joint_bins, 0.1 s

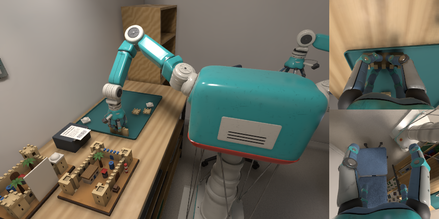R joints 95 75 -60 125 115 -98 -15, 345 -240 260, 0 0 -100, 0 100 0, 126, tips 0 -73 123, 72 0 123, 0 72 123, -72 0 123. L joints 114 77 116 127 89 47 -46, -27 578 44, 0 1 -100, -64 77 1, 15, tips 0 13 122, 14 0 122, 0 -15 122, -15 0 123. Torso joints 372. Base. Camera -661 158 632, 81 22 -54, 27 -96 1

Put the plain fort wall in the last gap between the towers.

128 128 128 128 128 128 128 255 128 128 128 128 128 128 128 128 128 128 128 128 129 124 121 130 124 134 131 2 128 128 128 128 128 128 128 128 128 128 128 128 128 128 128 128
